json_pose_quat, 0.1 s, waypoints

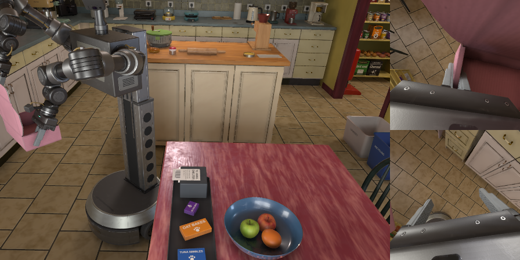R 510 -241 336, 42 -23 -88, 0 -97 26, 110. L 540 215 208, 54 -2 -84, -3 -100 1, 9. Base. Camera 878 1337 832, -66 -57 -48, -66 75 3
{"right": {"position": [0.510, -0.241, 0.336], "rotation": [0.126, 0.968, 0.028, 0.213], "gripper": 0.110}, "left": {"position": [0.540, 0.215, 0.208], "rotation": [0.008, 0.960, -0.013, 0.279], "gripper": 0.009}, "base": [0.000, 0.000, 0.000]}

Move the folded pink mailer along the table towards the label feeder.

{"right": {"position": [0.509, -0.240, 0.337], "rotation": [0.127, 0.968, 0.027, 0.215]}, "left": {"position": [0.539, 0.215, 0.209], "rotation": [0.008, 0.959, -0.013, 0.283], "gripper": 0.000}, "base": [0.084, 0.007, 0.185]}
